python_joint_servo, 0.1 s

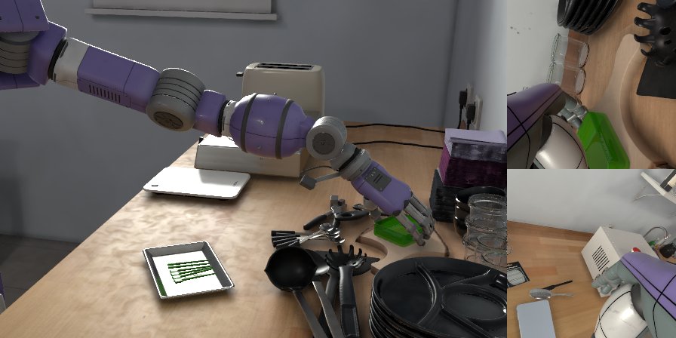R joints 147 3 -76 68 -93 104 -116, 459 71 1415, 0 0 -100, 100 0 0, 96, tips 15 -12 123, 21 106 124, 4 106 125, -13 107 122. L joints 66 53 -15 25 43 -35 -46, 493 753 934, -6 57 -82, -99 -11 0, 89, tips 15 5 124, 21 -99 125, 4 -99 125, -12 -99 122. Torso joints 492. Camera 1218 -45 1394, -80 52 -32, 54 84 2
right.servo_j([2.564, 0.061, -1.323, 1.187, -1.629, 1.817, -2.016])
right.gripper.move(0.096)
right.move_thumb(0.015, -0.012, 0.123)
right.move_index(0.021, 0.106, 0.124)
right.move_middle(0.004, 0.106, 0.125)
right.move_ring(-0.013, 0.107, 0.122)
left.servo_j([1.153, 0.929, -0.258, 0.433, 0.751, -0.603, -0.810])
left.gripper.move(0.089)
left.move_thumb(0.015, 0.005, 0.124)
left.move_index(0.021, -0.099, 0.125)
left.move_middle(0.004, -0.099, 0.125)
left.move_ring(-0.012, -0.099, 0.122)
torso.move(0.492)

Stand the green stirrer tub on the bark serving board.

right.servo_j([2.564, 0.061, -1.323, 1.188, -1.628, 1.818, -2.016])
left.servo_j([1.090, 0.961, -0.253, 0.555, 0.728, -0.657, -0.717])
left.gripper.move(0.093)
left.move_thumb(0.015, 0.007, 0.124)
left.move_index(0.021, -0.101, 0.125)
left.move_middle(0.004, -0.101, 0.125)
left.move_ring(-0.012, -0.102, 0.122)
